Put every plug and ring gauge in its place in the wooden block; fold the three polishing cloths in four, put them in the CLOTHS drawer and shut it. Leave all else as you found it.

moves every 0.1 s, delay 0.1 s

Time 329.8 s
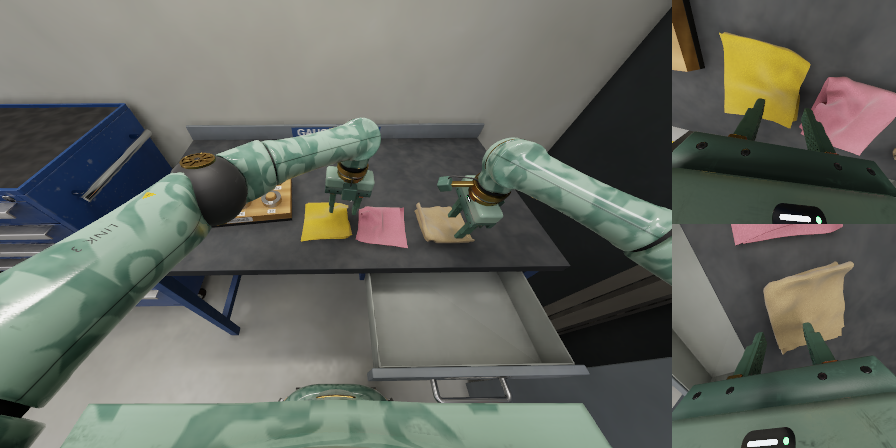C552 R579617337500599512501488599051e621564271 L505618351488599500599512499052e459554303 E500552

R500499500500500500500 L500500499
hold
hold
L501504500
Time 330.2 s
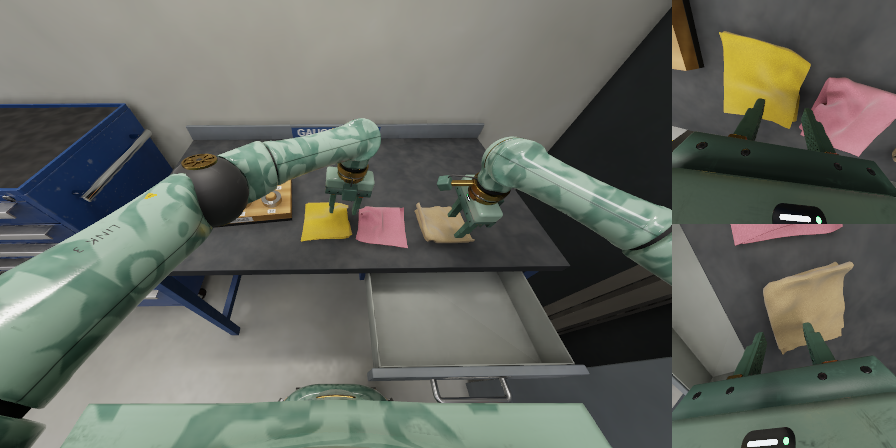C552 R579617337500599512500488599051e621564272 L505619351488599500599512500052e459554303 E500552

L502510500500500499497
L502515500
L501517500501500499500
L501519500
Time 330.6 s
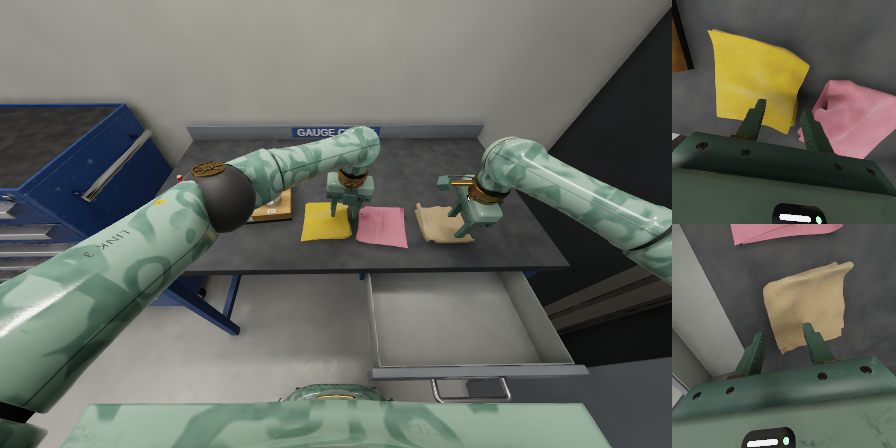C552 R579617337500599512501488599051e621564272 L506625351489599500599511500049e461557301 E500552

L500518500
L500514499
L500510500
L500505500
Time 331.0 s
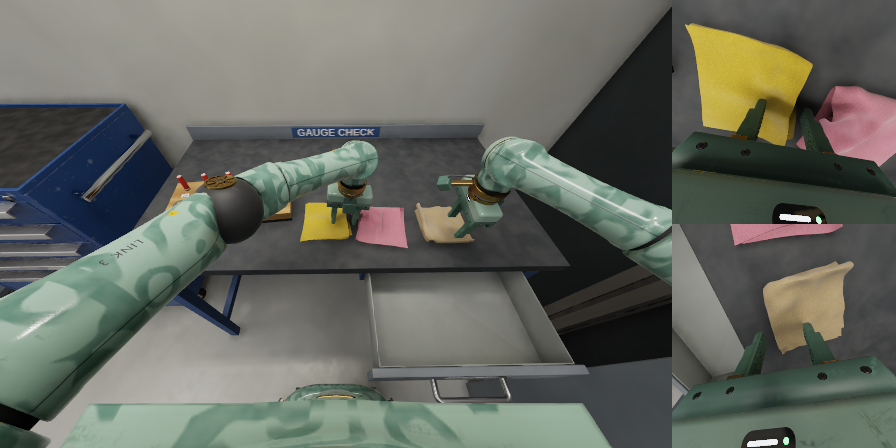C552 R579617337500599512501488599051e621564272 L506631352489599500599511500049e463560300 E500552

hold
L500503500500500500500
hold
L499503500500500500494
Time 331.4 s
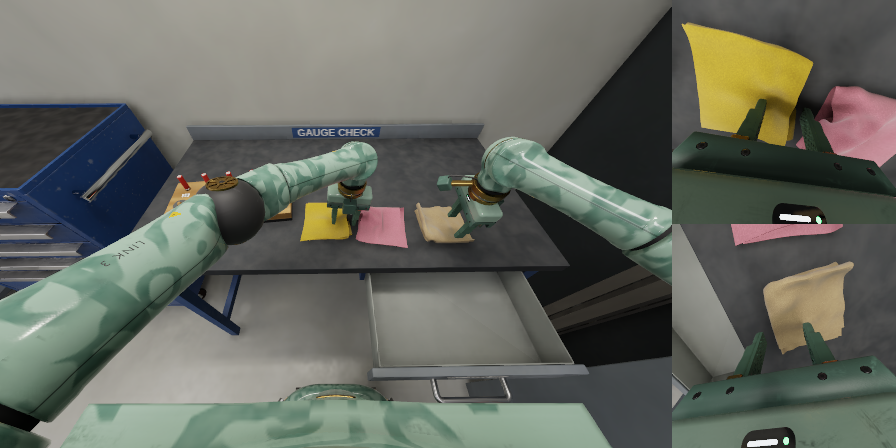C552 R579617337500599512501488599051e621564272 L506631352490599500599510499048e464560300 E500552

L498503500
L496502500500500501487
L494502500
L494501500500500501490
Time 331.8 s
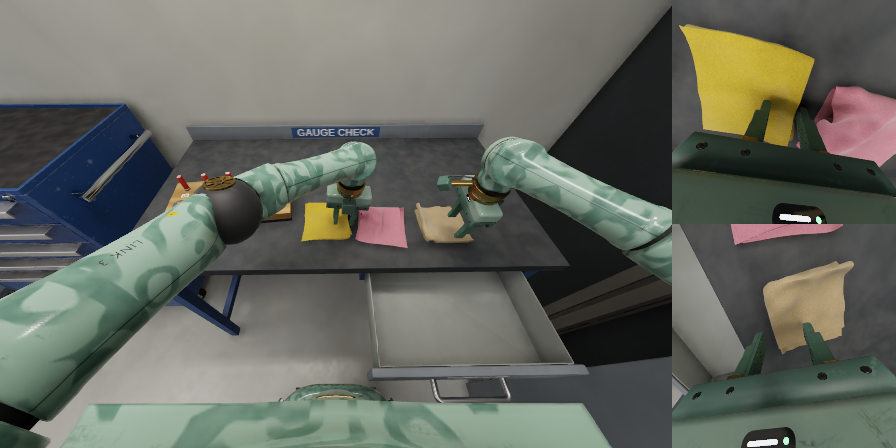C552 R579617337500599512501488599051e620564272 L505631352490600500600510499036e462561300 E500552

L493501500500500501490
L494500499500500501495
L494500499
L495500500500500500490
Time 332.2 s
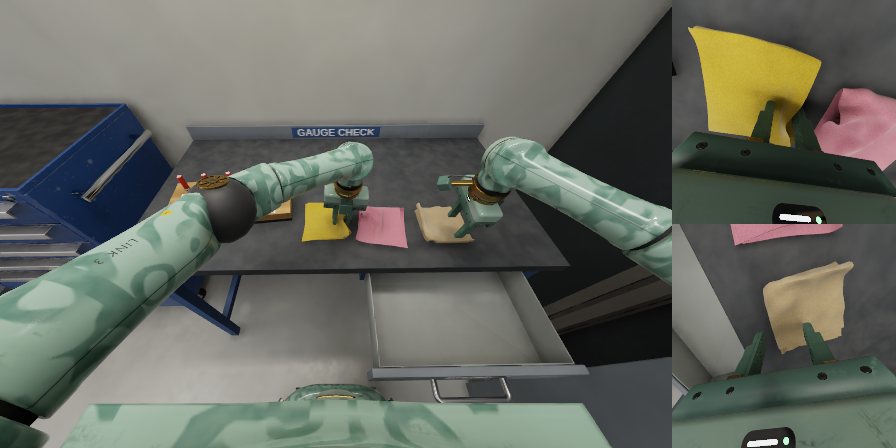C552 R579617337500599512501488599051e621564272 L503631352490599500599510499027e460561301 E500552

L495500500
L496500499500500500491
L495500500
L497501500
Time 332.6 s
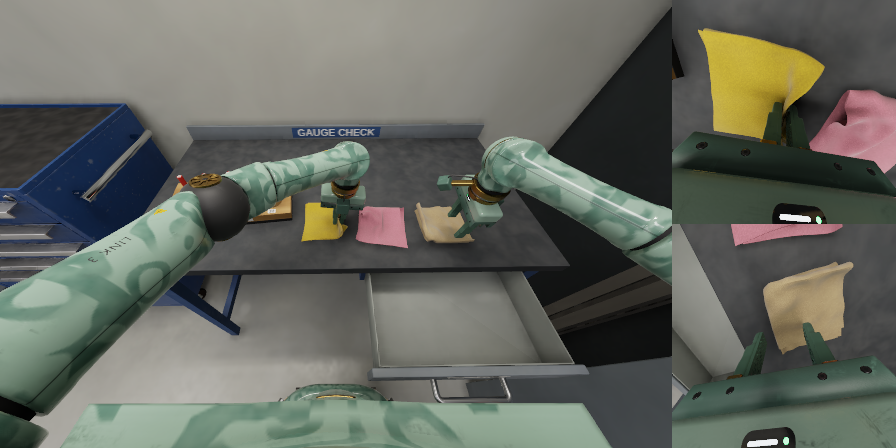C552 R579617337500599512501488599051e621564272 L501631352490599500599510499008e457561302 E500552

hold
L499500499500500500495
hold
hold
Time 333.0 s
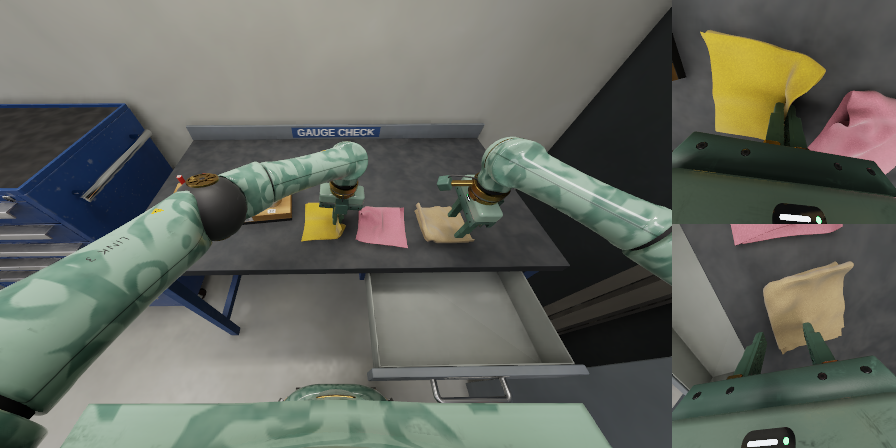C552 R579617337500599512501488599051e621564272 L501631352490599500599510499003e457561302 E500552

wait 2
L499496499
L497492499500500499500
L496489500500500498500
L496486500500500497500
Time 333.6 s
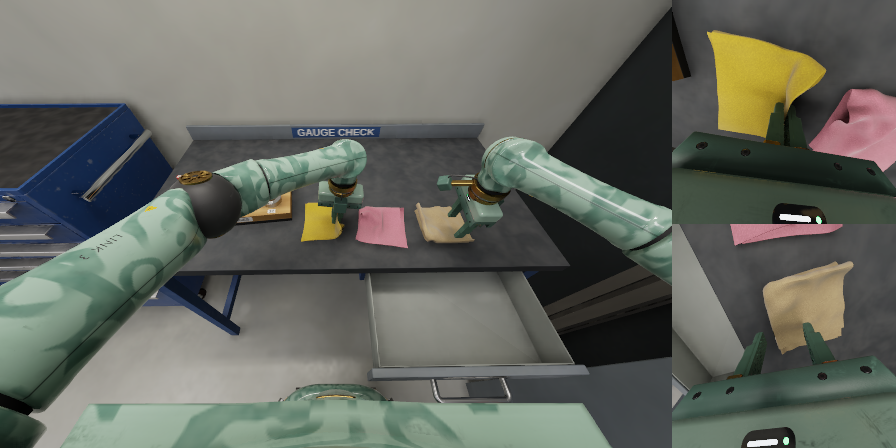C552 R579617337500599512501488599051e621564272 L500629352491600501600509499003e455560302 E500552

L496485499500499496500
L496486499499499496500
L495486499499500496500
L495486499500500497500
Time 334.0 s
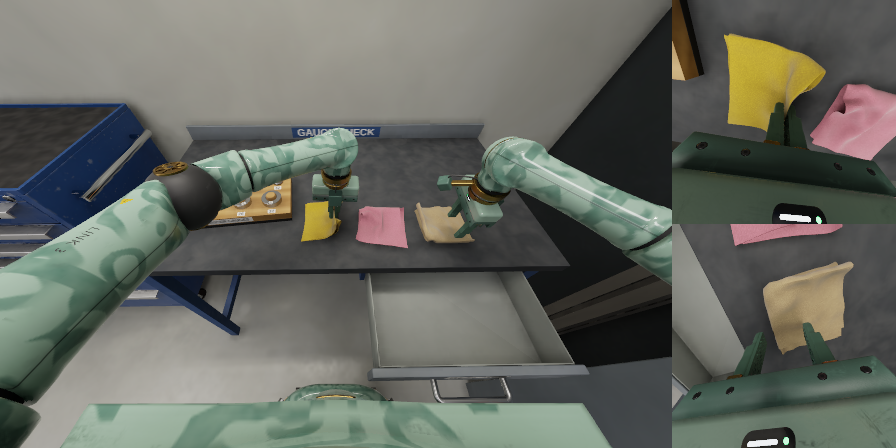C552 R579617337500599512501488599051e621564272 L498622351497600500600503500003e446557304 E500552

L496489499500500498500e489492502
L498493499499500498500
L499496500
hold
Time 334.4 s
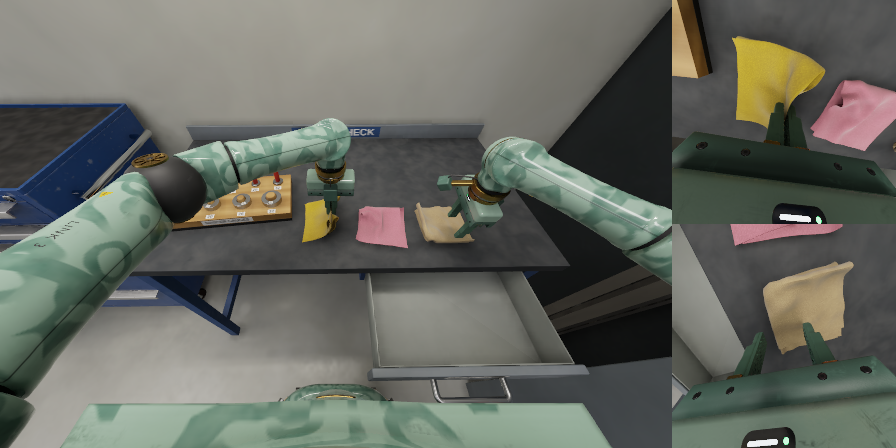C552 R579617337500599512501488599051e621564272 L497619351500600500600500500003e443555305 E500552

hold
L500499499
L499497499
L496485498501502500500
L494473497500505500500
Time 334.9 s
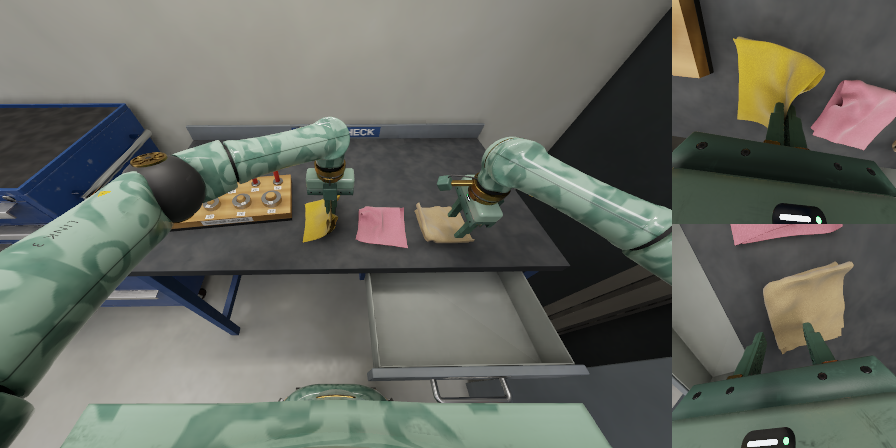C552 R579617337500599512501488599051e621564272 L496617351500600500600500499003e441553305 E500552

L494469496499507500500
L498471495499509500500
R500500499 L503477493500513500500
L508484490500515500500
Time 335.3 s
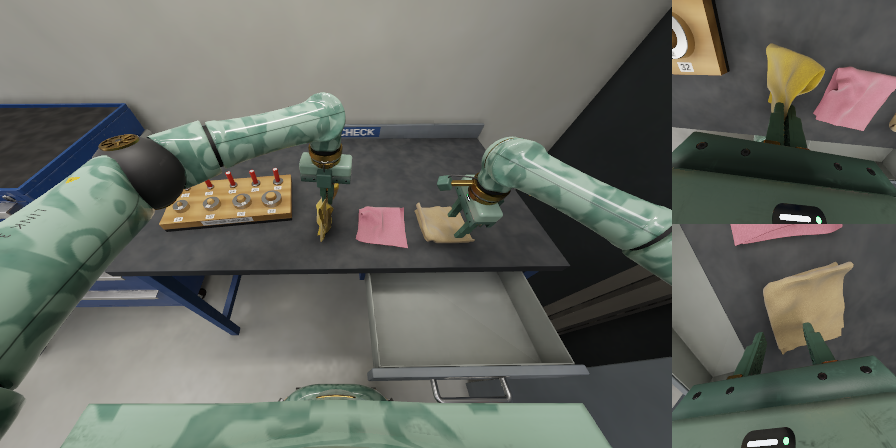C552 R579617337500599512501488599051e621564272 L495605350500600500599500487003e437547306 E500552

L512488487500515500500
L516491484500516500500
L518492483500516500500
L519494482499516500500
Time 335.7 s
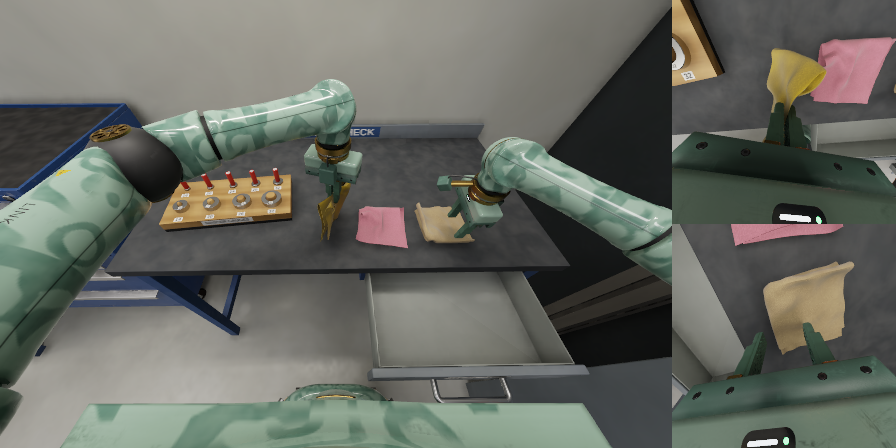C552 R579617337500599512501488599051e621564271 L501600344500600501593500463003e440546306 E500552

L519496482499515500500
L519498482500515500500
L519499483500516500500
L520500482500516500500
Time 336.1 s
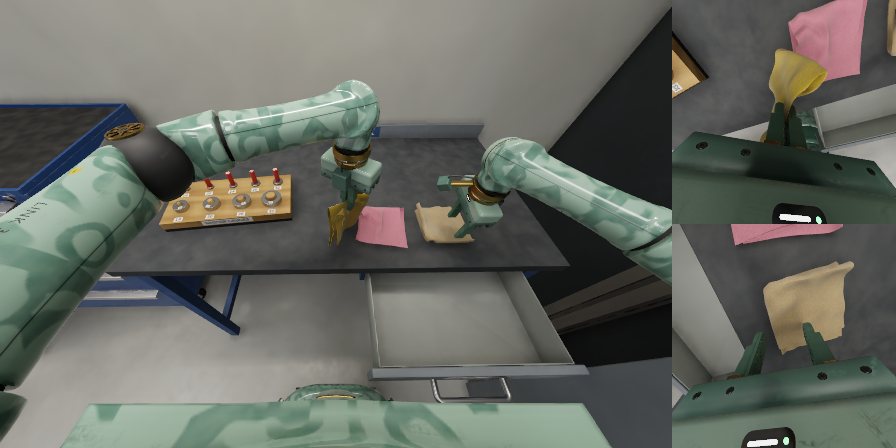C552 R579617337500599512501488599051e621564271 L509599336500600500582500442003e445546306 E500552

L521501482500515500500
L522501482500515500500
L523500481500516500500
L523501480500516499500
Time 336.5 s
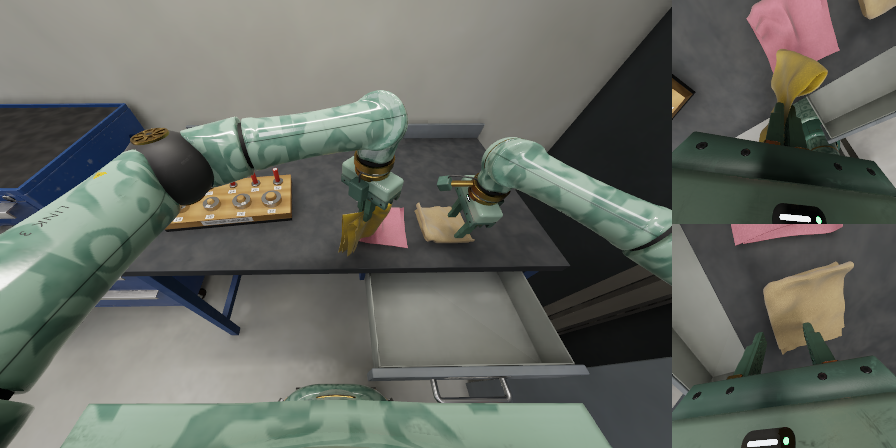C552 R579617337500599512501488599051e621564271 L519599328500600500565500424003e452547305 E500552

L523501480500516499500
L522501480500516500500
L521502480500515500500
L519503479500515500500
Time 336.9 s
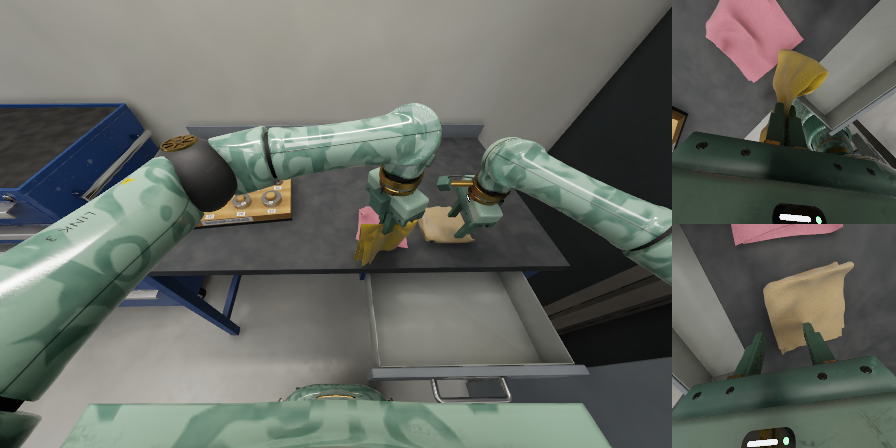C552 R579617337500599512501488599051e621564272 L528600320500600500547500412003e458548304 E500552

L519506477500516500500
L519511476500516500500
L518516476500516499500
L516520478500515499500
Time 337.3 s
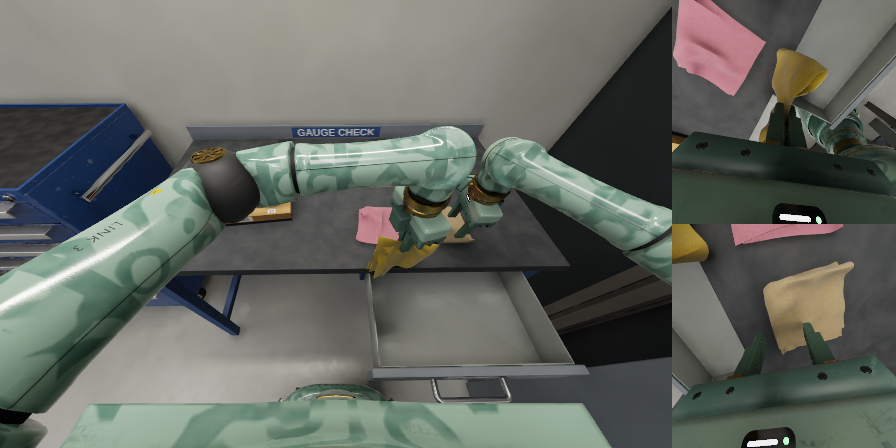C552 R579617337500599512501488599051e621564272 L538604309500600500522500402003e467553300 E500552

L512524484500514500500
L508527492500512500500
L505535498500508499500
L502541501500504499500
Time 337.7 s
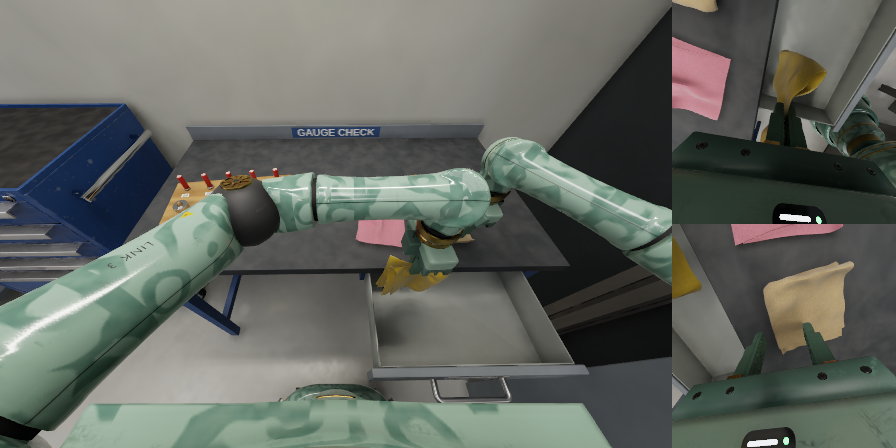C552 R579617337500599512501488599051e621564272 L543616304500600499502499400003e471562296 E500552

L500536503501502500500
L500526503501501500500
L499514502
L499504501
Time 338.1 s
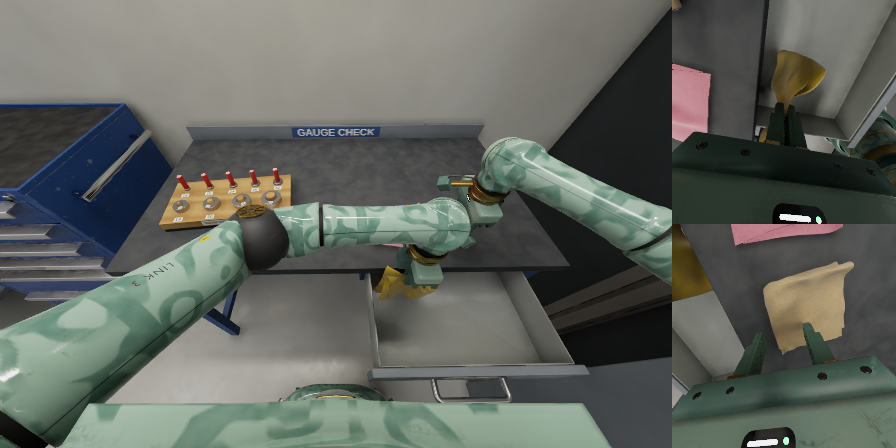C552 R579617337500599512501488599051e621564271 L543629305500600500499500400003e472568293 E500552

hold
hold
hold
hold
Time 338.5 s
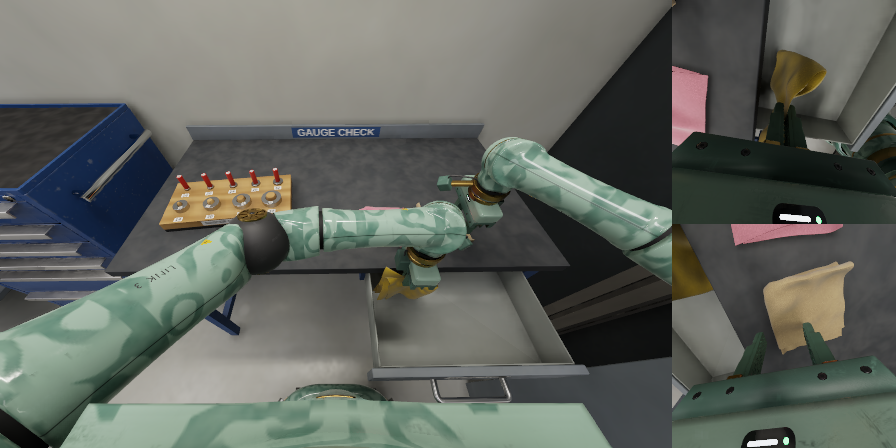C552 R579617337500599512501488599051e621564271 L543630305500600500500500400003e472569293 E500552

L500499500
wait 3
L500506501
L501513502
L502517499
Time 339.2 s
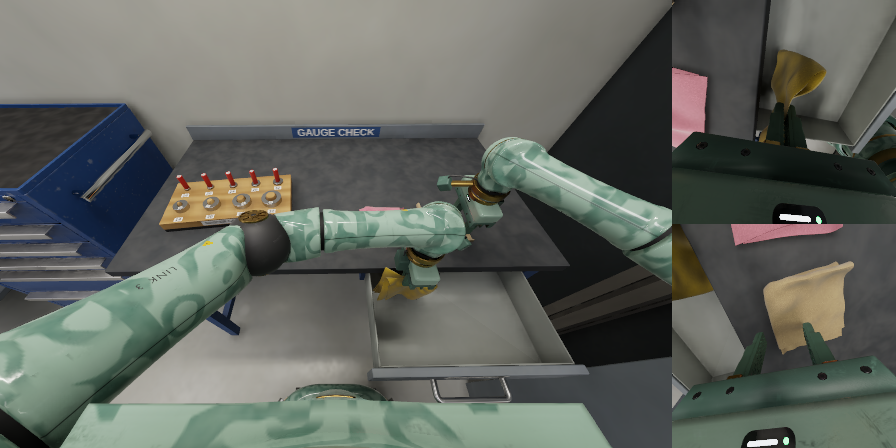C552 R579617337500599512501488599051e621564272 L543632306500600500500500400003e472570293 E500552

L502519494
L501518487500501499500
L500515481499501499500
L499512478497500500500
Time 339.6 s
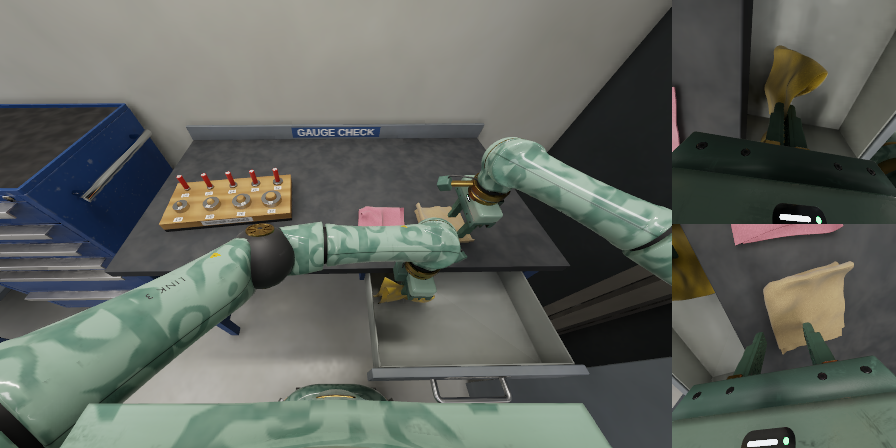C552 R579617337500599512501488599051e621564272 L544640302500600499499499400003e474574290 E500552

L500511476497500500500
L500513477497500500500
L500514480497500500500
L500516481497500500500
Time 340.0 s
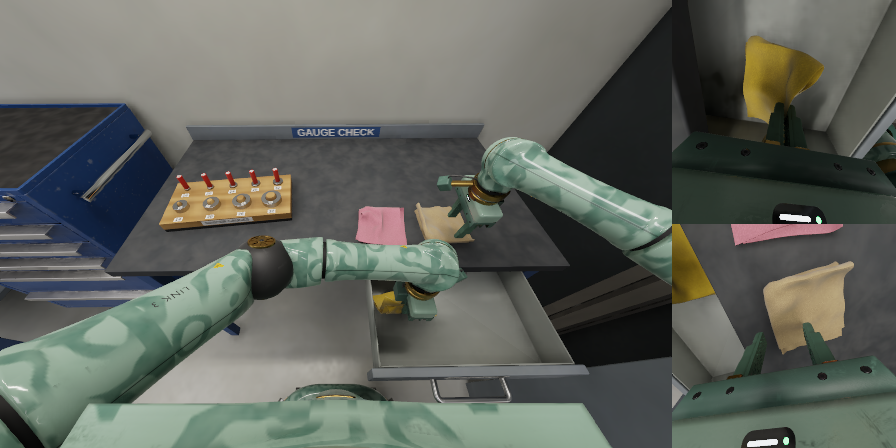C552 R579617337500599512501488599051e621564272 L544647291500600495499495400003e473579287 E500552

L500517482497500500500
L500517482497500500500
L499517481497500500500
L499517481497500500500
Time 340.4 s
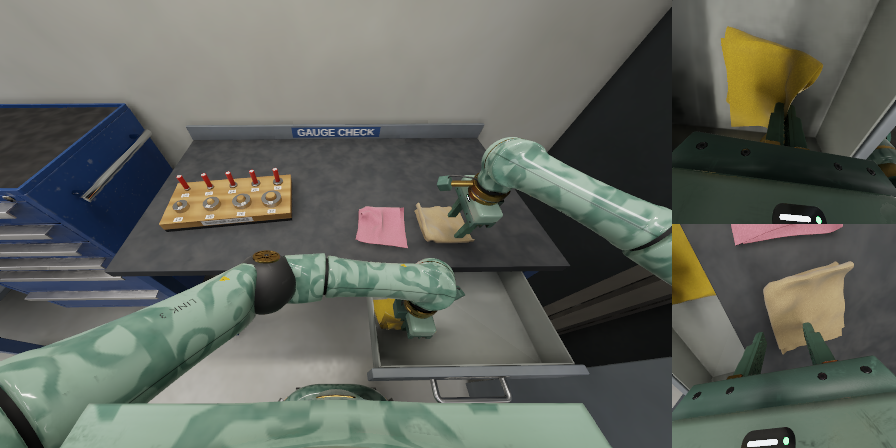C552 R579617337500599512501488599051e621564272 L543655283500599490499490401003e473584283 E500552

L500516482497500500500
L500511485497500500500
L500507489
L499504494
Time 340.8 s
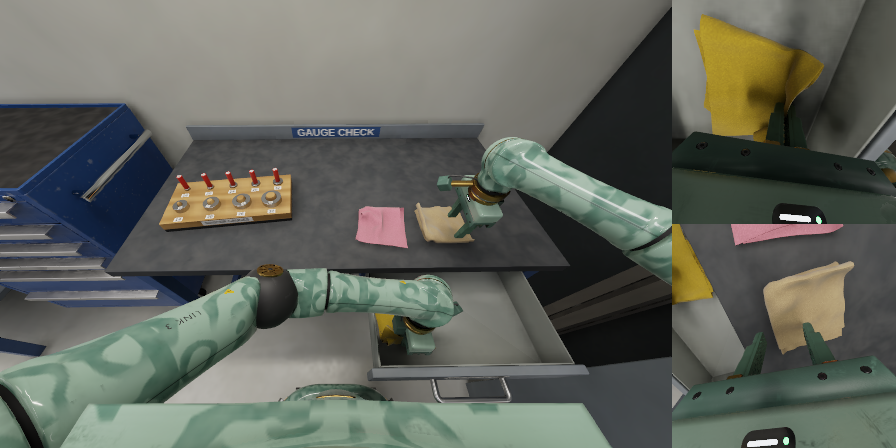C552 R579617337500599512501488599051e621564272 L543660277500599486500486401003e474587280 E500552

hold
hold
hold
L500498498500500500513
L500497496500500500525
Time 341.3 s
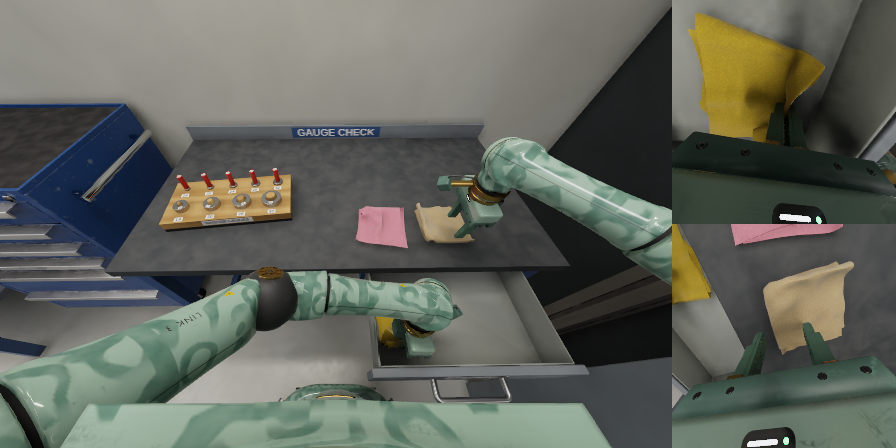C552 R579617337500599512501488599051e621564272 L543661276500599486500486401008e474588279 E500552

L500495495
L500492496
L500487496501500500500
L500482495502500500500
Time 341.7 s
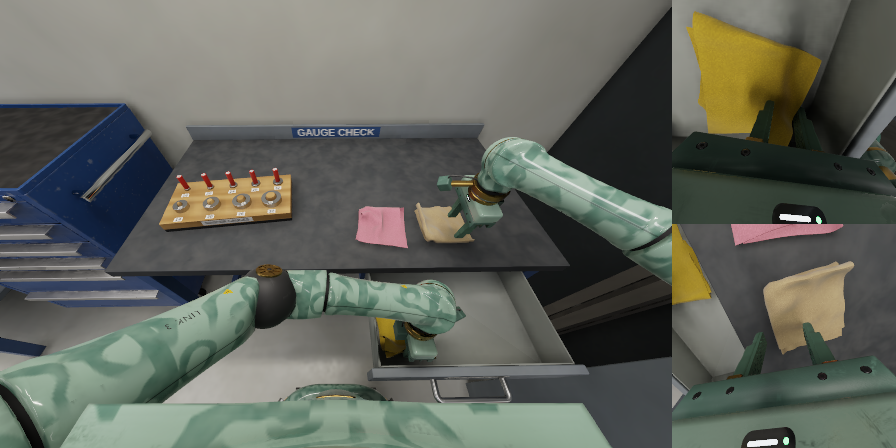C552 R579617337500599512501488599051e621564272 L543658275500599487500487401028e473587280 E500552

L499480495503500500500
L499481497503500500500
L500489498502500500500
L500496499
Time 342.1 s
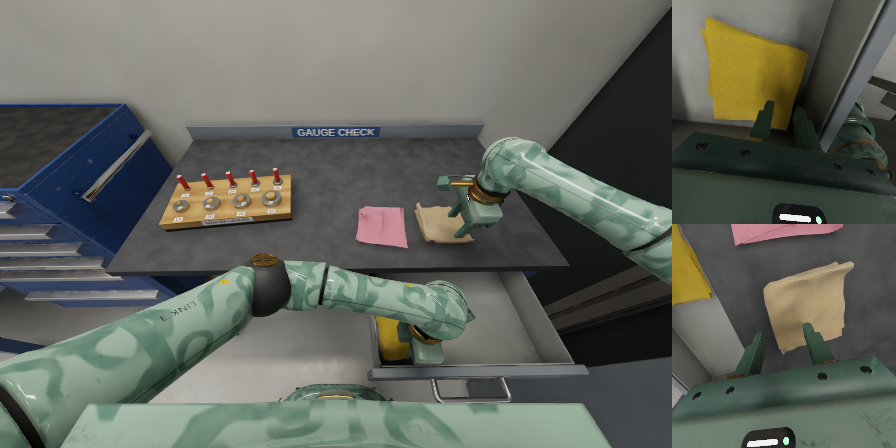C552 R579617337500599512501488599051e621564272 L543650273500600491500491400028e472584284 E500552

hold
hold
R500503500 L499487501502500500505
R500506500 L498472503503499500511
R500510499499500500500 L496464507505498500500
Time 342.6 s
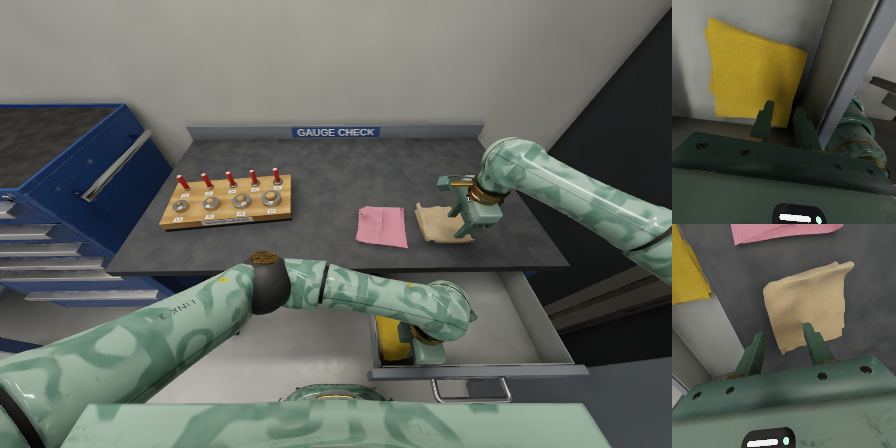C552 R579618337500599512500488599051e620565271 L543645273500600493500493400039e472581286 E500552

R500512499499500500497 L494462509506497501505
R500513499 L490466510504495501500
R500513499499500500500 L484473511501493501504
R499513499 L475478514500492501500
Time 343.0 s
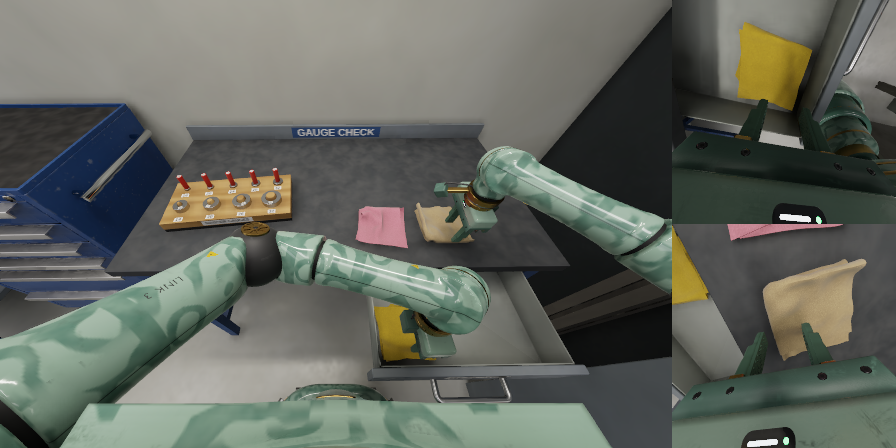C552 R579623337500599511500489599048e620567271 L540632277501600500505500400044e470574292 E500552

R499513500 L466481516500492500505e467489517
R500513500 L459484518500492500500e459490516
R500512499 L454486519500491501505e455488514
R499509499 L452488518499491501500e452489511
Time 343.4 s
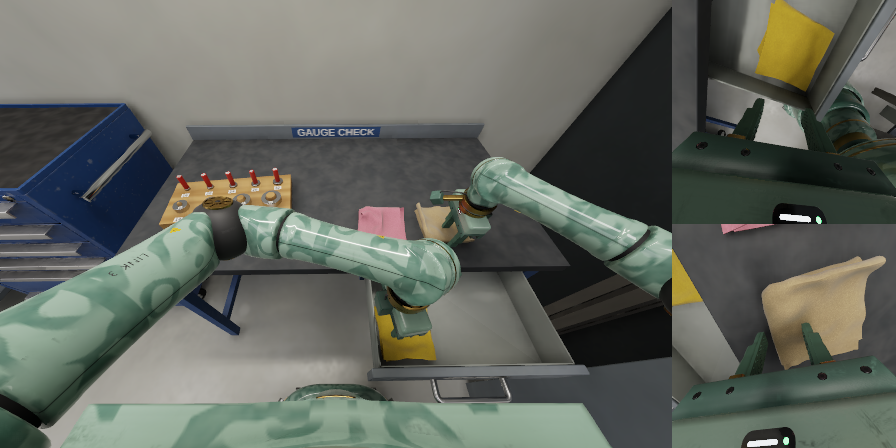C552 R579630337500600510501490600048e618570271 L524622285501600500518500402058e451567301 E500552

R500506500 L452490518499491501505e451490507
R500503500 L454493517500490501500e453491503
L457495516500489501505e456492499
L458496515499488501500e457493496
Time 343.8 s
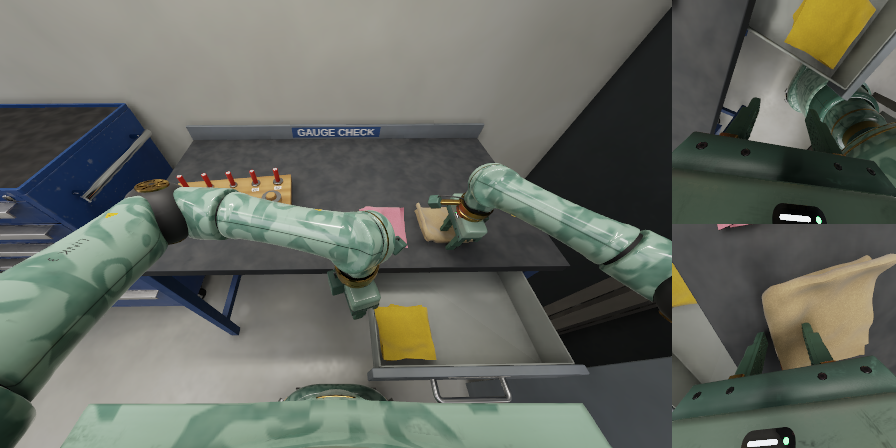C552 R579631337500599510500490599048e618571271 L504618292501600501532500405068e430563302 E500552

L458496515499488501505e457493493
L458497515500488501500
L458497514500488501504
L457498513500488500500
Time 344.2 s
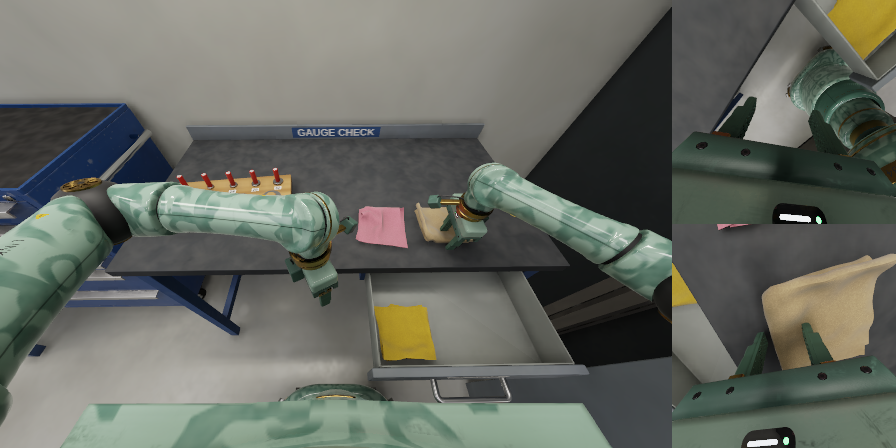C552 R579631337500600510500490600049e618571271 L485617299500600500549500413077e411560298 E500552

L458498513500488500503
L467499510500490501500
L477500507500494501500
L488500503500497501500
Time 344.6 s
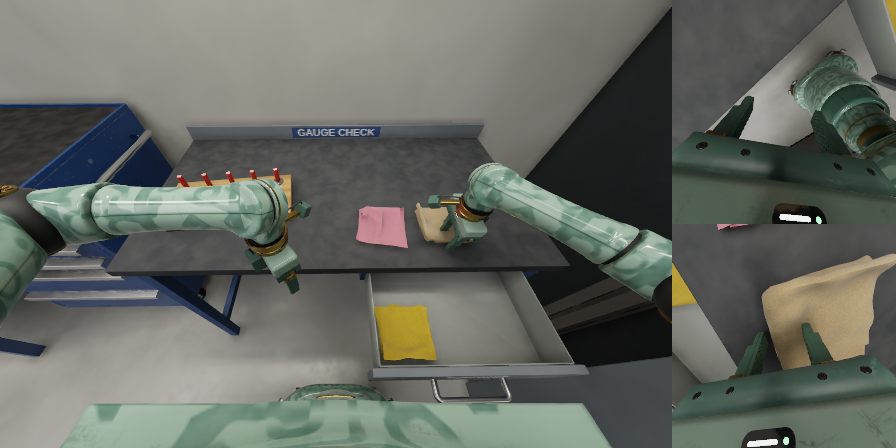C552 R579631337500600510500490600048e618571271 L469616304501600500562500422080e397558291 E500552

hold
hold
hold
hold
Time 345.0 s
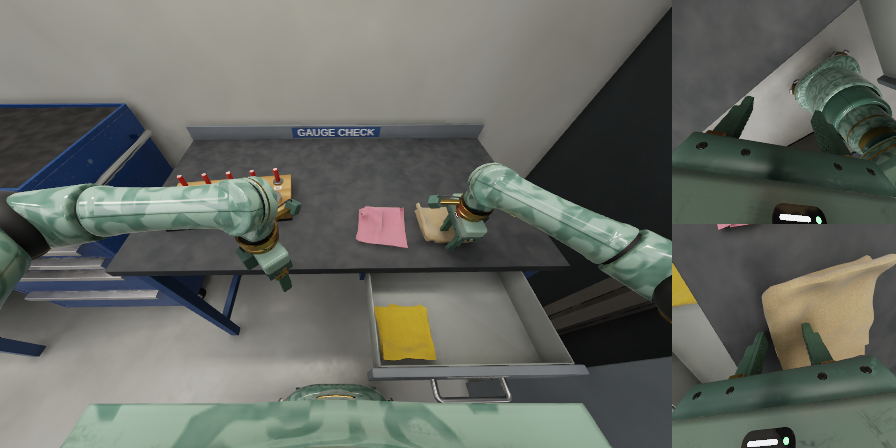C552 R579631337500600510500490600049e618571271 L467616304500600500564500423080e397557291 E500552

R500502501501500500493
R500502503501500500487
R500501505
R500501505501500500490
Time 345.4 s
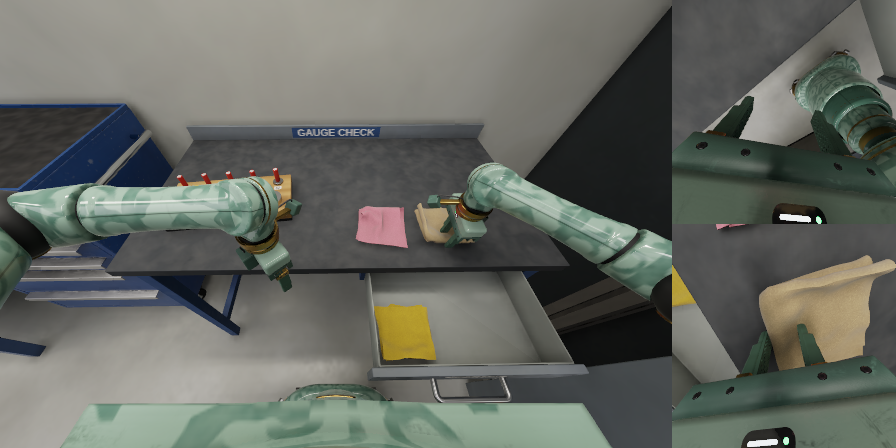C552 R579632338500600510500490600037e617571272 L467616304500600500564500423080e397557291 E500552

R500501505501500500490
R500500504501500500493
R500500505
R500500504500500500492
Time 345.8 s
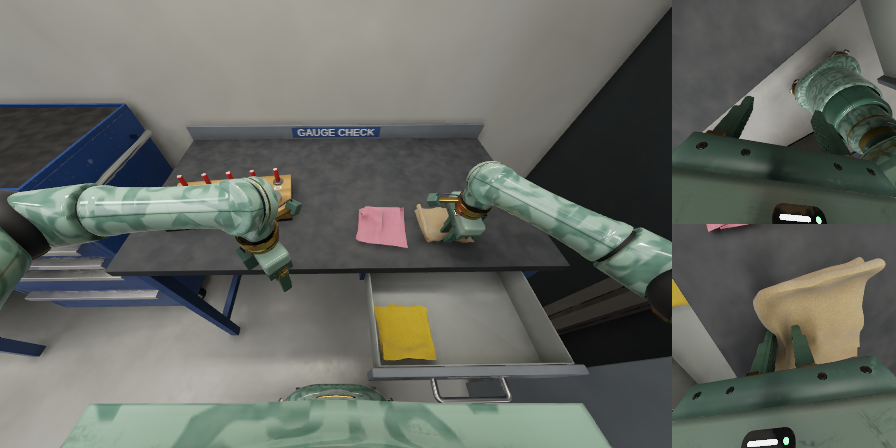C552 R579632339500599511500489599021e617571273 L467616304500600500564500423080e397557291 E500552

R500499503
R500500503500500500495
R500500504
R500500503
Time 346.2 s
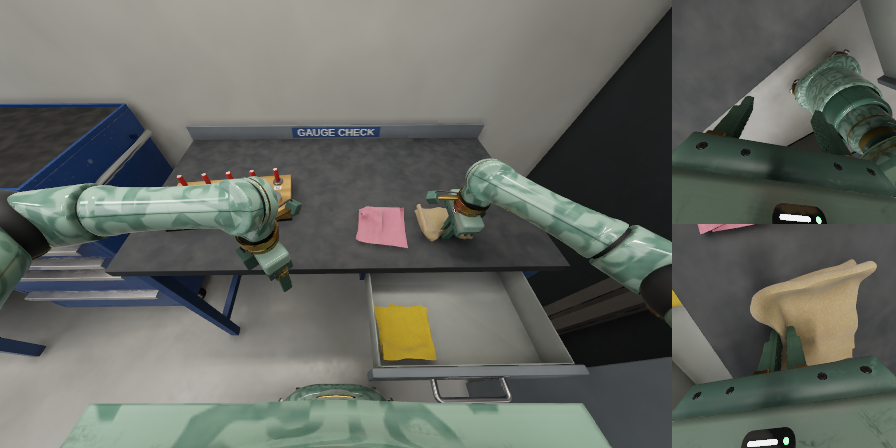C552 R579631341500599510500490599009e616571273 L467616304500600500564500423080e397557291 E500552

R500500502
hold
hold
R500500500500500500495
hold
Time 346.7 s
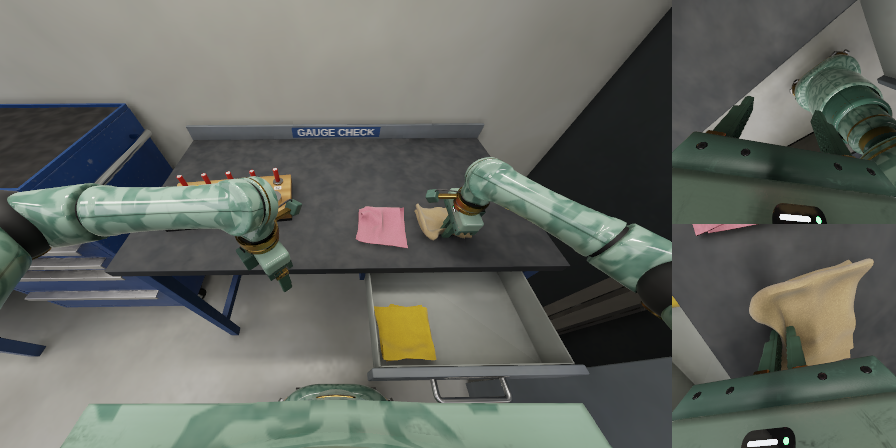C552 R579631341500599510500490599009e615571274 L467616304500600500564500423080e397557291 E500552

hold
hold
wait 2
R500492501499500500500
R500482504498500500500
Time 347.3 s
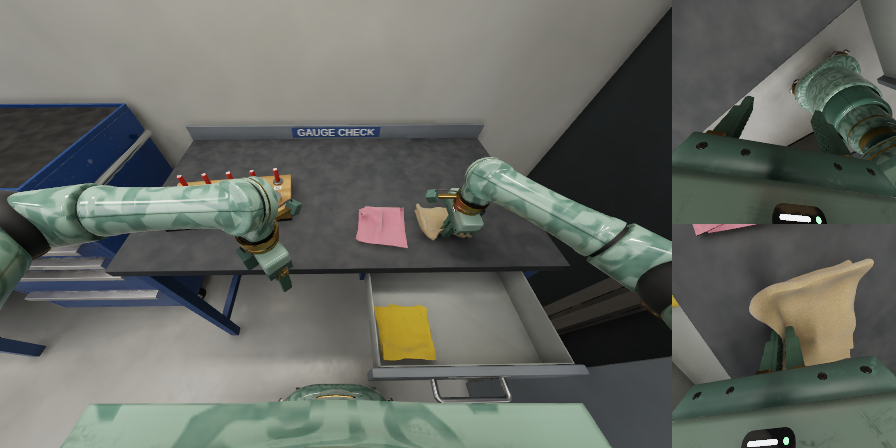C552 R579630342500600509500491600006e615571274 L467616304500600500564500423080e397557291 E500552

R500475508497500500500
R500471510496500500500
R501469510496500500500
R503469509496500500500
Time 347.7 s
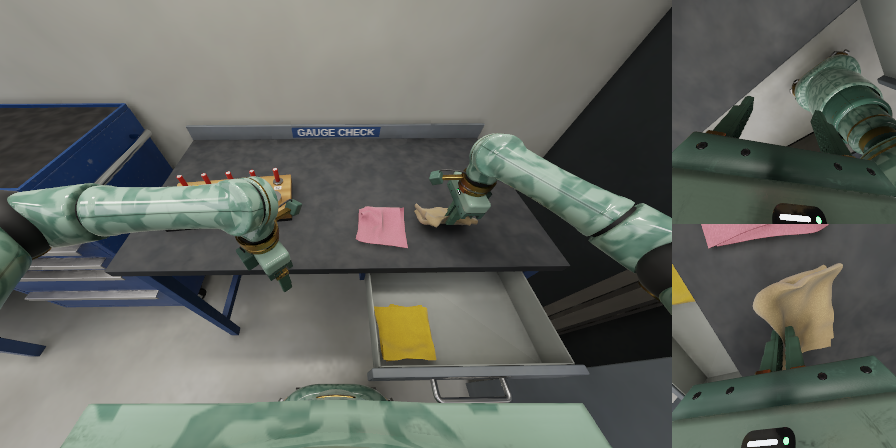C552 R579620345500600505500495600006e614567278 L467616304500600500564500423080e397557291 E500552

R505469506497500500500
R507470502498500500500
R508476500
R507483499499500499500
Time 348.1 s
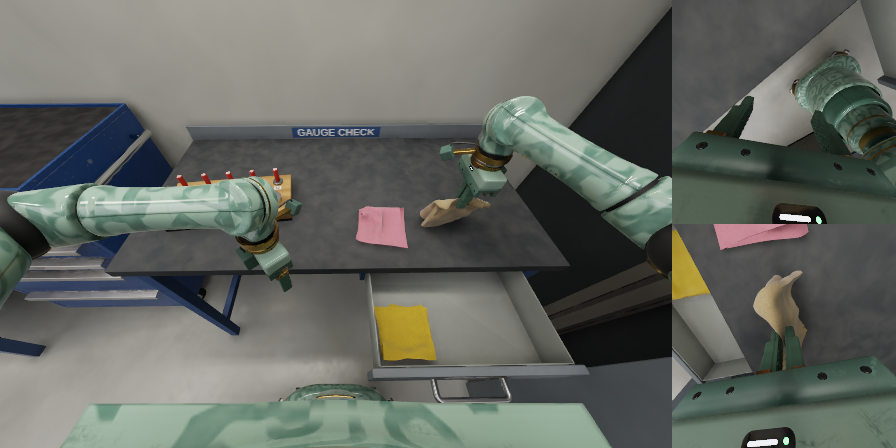C552 R582607347500600501500499600006e613560282 L467616304500600500564500423080e397557291 E500552

R504491499
hold
hold
hold
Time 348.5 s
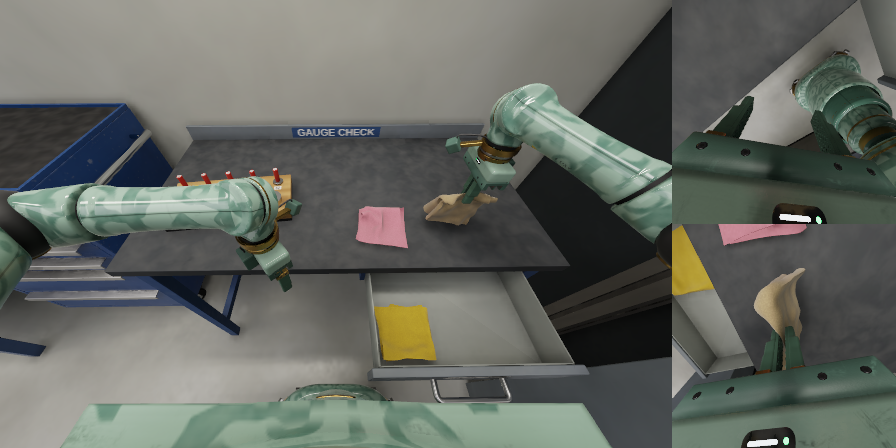C552 R583604347500600500501500600006e614557282 L467616304500600500564500423080e397557291 E500552

hold
hold
hold
hold
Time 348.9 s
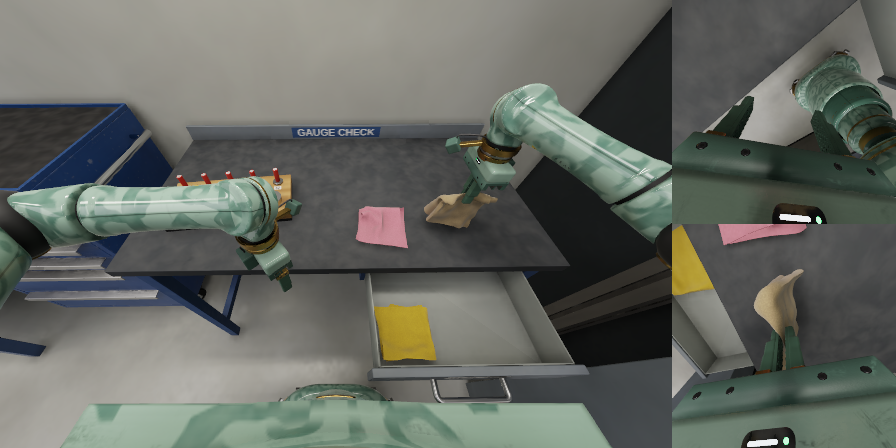C552 R583604347500600500501500600006e614557283 L467616304500600500564500423080e397557291 E500552

hold
hold
hold
hold
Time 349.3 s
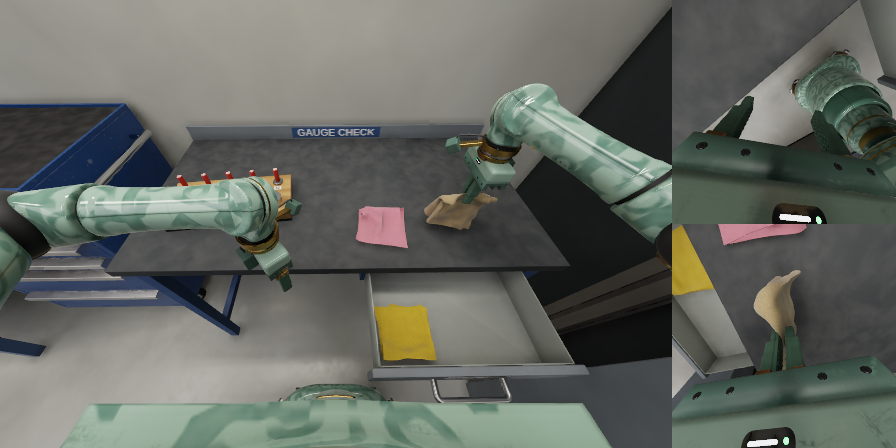C552 R583604347500600500501500600006e614557283 L467616304500600500564500423080e397557291 E500552

hold
hold
hold
hold
